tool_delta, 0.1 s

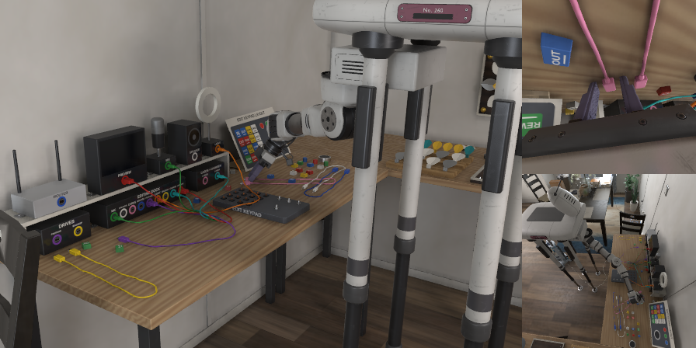R -30 649 2020, -57 82 -3, 4 0 -100, 34. Base. Camera 665, 0 30 95, 100 -1 0

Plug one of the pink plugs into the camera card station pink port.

R502500502499501500466 B500500500
